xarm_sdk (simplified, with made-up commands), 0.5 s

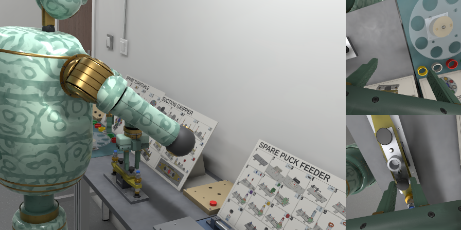R 319 -78 108, 0 0 -100, 96 -29 0, 28. L 436 242 146, 0 0 -100, 63 78 0, 100. Base. Camera -519 -1181 741, 65 70 -30, 75 -66 7
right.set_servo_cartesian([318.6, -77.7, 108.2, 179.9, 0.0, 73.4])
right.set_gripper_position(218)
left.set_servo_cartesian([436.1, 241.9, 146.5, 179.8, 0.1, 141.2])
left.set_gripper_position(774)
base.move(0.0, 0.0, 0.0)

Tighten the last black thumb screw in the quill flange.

right.set_servo_cartesian([318.0, -78.3, 107.8, 180.2, -0.1, 67.2])
right.set_gripper_position(3)
left.set_servo_cartesian([436.1, 242.0, 146.6, 179.8, 0.1, 141.2])
